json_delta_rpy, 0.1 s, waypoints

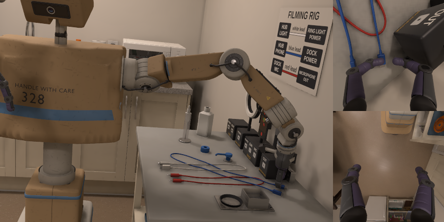R 392 -120 297, 0 0 -100, 0 100 0, 126, tips 0 -74 146, 0 74 147. L 138 772 15, -29 20 -94, -77 53 35, 16, tips 0 16 130, 0 -16 131. Base. Camera 1208 183 533, -95 15 -26, 12 99 11

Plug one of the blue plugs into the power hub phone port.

{"right": {"position": {"x": 0.2, "y": 0.2, "z": -0.3}, "rotation": {"roll": 0.1, "pitch": 0.0, "yaw": 0.0}}, "left": {"position": {"x": -0.7, "y": 0.9, "z": -1.8}, "rotation": {"roll": -0.2, "pitch": -0.4, "yaw": -0.1}, "thumb": {"thumb_x": 0.0, "thumb_y": -0.1, "thumb_z": 0.0}, "index": {"index_x": 0.0, "index_y": -0.3, "index_z": 0.2}}, "base": {"forward": 0.0, "left": 0.1, "turn_left": 0.0}}
